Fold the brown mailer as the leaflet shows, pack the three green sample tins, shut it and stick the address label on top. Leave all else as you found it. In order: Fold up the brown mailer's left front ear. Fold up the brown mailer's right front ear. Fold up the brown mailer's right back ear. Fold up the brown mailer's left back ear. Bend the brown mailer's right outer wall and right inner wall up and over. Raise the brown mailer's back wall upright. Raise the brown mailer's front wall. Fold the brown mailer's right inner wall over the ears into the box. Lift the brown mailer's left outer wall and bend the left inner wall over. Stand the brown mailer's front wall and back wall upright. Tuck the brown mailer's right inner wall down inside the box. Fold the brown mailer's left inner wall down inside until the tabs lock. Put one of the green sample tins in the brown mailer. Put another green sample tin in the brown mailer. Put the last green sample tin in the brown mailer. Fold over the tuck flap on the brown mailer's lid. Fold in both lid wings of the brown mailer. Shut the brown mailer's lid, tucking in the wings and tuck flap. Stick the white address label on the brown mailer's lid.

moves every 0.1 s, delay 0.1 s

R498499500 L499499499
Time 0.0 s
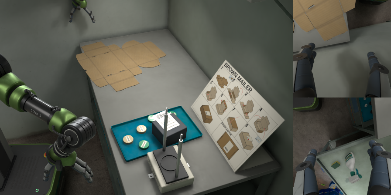C540 R435702387500600500600500503126t500425646i512574647m488574647e379621427 L396702681500600500400500497126t500575645i512426647m488426647e357625619

R501511508502506495500 L502510489500493494500
R505529521505515487500 L507527473500483485500
R503539536508524480500 L507536457500474476500
R497535547509529476500 L504533446498469472500
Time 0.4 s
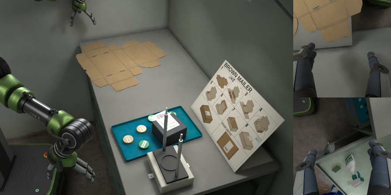C540 R436708392508600503599492493126t500425646i512574647m488574647e378623428 L398708676510600501402510485126t500575645i512426647m488426647e355628616

R487523556510531476500 L499521440495466472500
R478510562510531478500 L494509436493465473500
R472498567510530482500 L491499434491465477500
R468489569510530486500 L489491433490466481500
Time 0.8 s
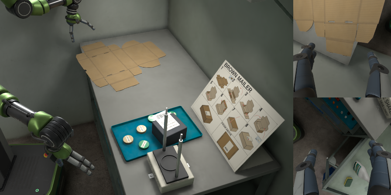C540 R433716410536593505585469457126t500425646i512574647m488574647e356640439 L398715656539592506423537448126t500575645i512426647m488426647e338644598

R467484569510530491500 L489484433488466486500
R467481568510529495500 L489479433487466491500
R467480568510529498500 L488474434487467495500
R467479568510529501500 L486470435487467499500
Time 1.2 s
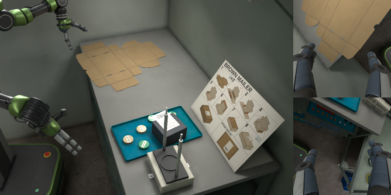C540 R422710434546589499561468428126t500425646i512574647m488574647e331650454 L395709633549586514457538418126t500575645i512426647m488426647e321650577

R467479568510529504500 L485466436486468502500
R468480568510529506500 L485464437486468505500
R469480568510529507500 L485463437486468507500
R469481567510529508500 L485463438486467508500
